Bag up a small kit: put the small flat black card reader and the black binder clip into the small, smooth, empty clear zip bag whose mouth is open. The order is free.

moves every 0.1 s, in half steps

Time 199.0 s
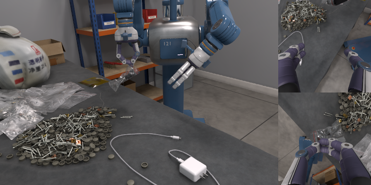C523 R484561470499600494400499494000t500489648i512496636m488496636e494485557 L529572443435574516536511593105t500562645i512440647m488440647e585514516

R458498504500480506500
R445500504500476506500
R434502506499470508500
R426502505497468509500
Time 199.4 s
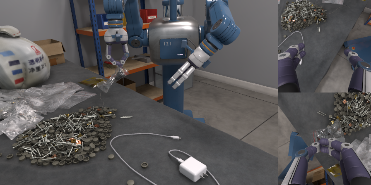C523 R470561470495600493404493473000t500489648i512496636m488496636e487486557 L529572443435574516536511593105t500562645i512440647m488440647e585514516

R418504504497468509500
R413506505497468509500
R411508504497468509500
R411510504494468511500
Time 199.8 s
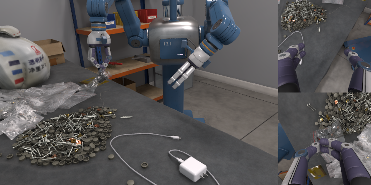C523 R452563470492599489414487451000t500489648i512496636m488496636e474487559 L529572443435574516536511593105t500562645i512440647m488440647e585514516

R414510503494468511500
R412512502494468511500
R412514502495468509500
R416518502495468509500
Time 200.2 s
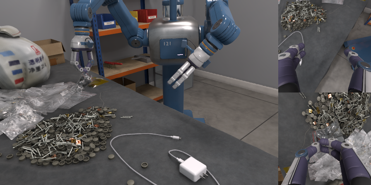C523 R433567469490598482429480432000t500489648i512496636m488496636e460491561 L529572443435574516536511593105t500562645i512440647m488440647e585514516

R420520503493468508500
R424522504493468508500
R428524504491470507500
R435526502491472507500
